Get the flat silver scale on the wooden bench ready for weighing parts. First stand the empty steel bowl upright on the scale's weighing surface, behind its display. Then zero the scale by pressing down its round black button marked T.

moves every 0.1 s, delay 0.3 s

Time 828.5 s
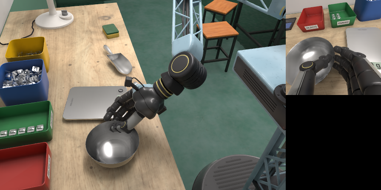C543 R481652379426566488494511599001t500485676i530508678m500510678r470508678e551565494

R500485501i500498500r500494498
R499474503e508481502
R498468508500501500500m500488495e513476506
R492472520500503500500i500497499m500487495r500493497e518477510
R487481533500505500500e522485515
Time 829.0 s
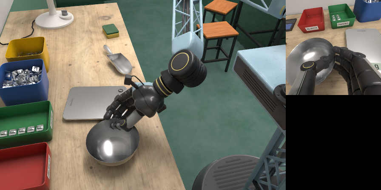C543 R481650380426566488494511599000t500490674i530504675m500511678r470507676e551563494

R482491544499507500500
R480497549499508500500
R480500551500508500500
R480501551500508500500e523500518
R480501551500508500500e521503516
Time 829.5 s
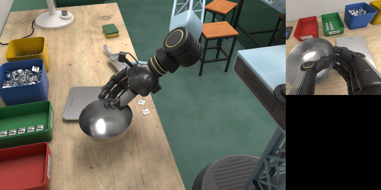C543 R476637392425566493501511599000t500490674i530504675m500511678r470506676e561554501

R480501550500508501500e520504516
R482502545500507501500
R485504538500506500500
R490508525500504500500
R496510511
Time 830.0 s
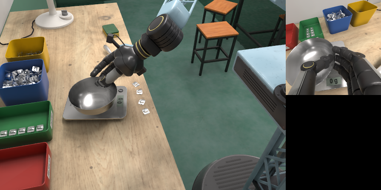C543 R465638419425566504515511598000t500490674i530504675m500511678r470506676e573553509

R499508503
hold
hold
hold
hold
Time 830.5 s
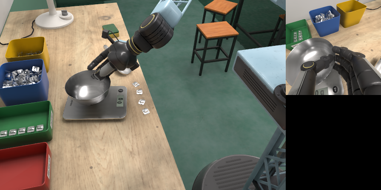C543 R460642431425566508520511597000t500490674i530504675m500511678r470506676e575555512

R501504499
R501510499
R500513499e497514502
R500511500
R500507500
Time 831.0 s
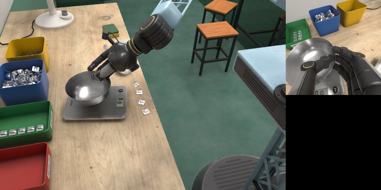C543 R460643431425566508520511597000t500490674i530504675m500511678r470506676e575556512

Rr500492497
R501500500
hold
hold
hold
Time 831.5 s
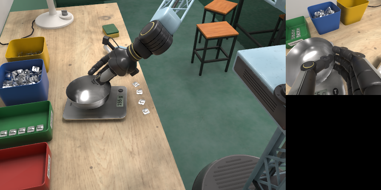C543 R460647430425566508520511597000t500490674i530504675m500510678r470505676e574560512

Rt500507497i500499499m500493497r500496498
Rt500499500i500499500m500499500r500499500
R501499500i500501500m500501500r500501500
R501498500
Rt500500499i500502501m500501500r500501500
